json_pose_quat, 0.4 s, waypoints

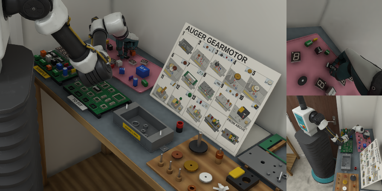R 476 -482 20, 0 0 -100, 83 -55 0, 5, tips 15 33 124, 15 61 126, 7 44 66, -9 41 59, -21 40 53. Base. Camera -1234 -315 1039, 81 -12 -58, -11 -99 6
{"arm": {"position": [0.476, -0.482, 0.020], "rotation": [0.003, 0.881, 0.472, 0.000], "gripper": 0.005, "thumb": [0.015, 0.033, 0.124], "index": [0.015, 0.061, 0.126], "middle": [0.007, 0.044, 0.066], "ring": [-0.009, 0.041, 0.059], "little": [-0.021, 0.040, 0.053]}, "base": [0.000, 0.000, 0.000]}

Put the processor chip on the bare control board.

{"arm": {"position": [0.456, -0.468, 0.053], "rotation": [0.003, 0.882, 0.471, -0.001], "gripper": 0.001, "thumb": [0.016, 0.039, 0.122], "index": [0.016, 0.054, 0.124], "ring": [-0.010, 0.042, 0.059], "little": [-0.021, 0.040, 0.054]}}
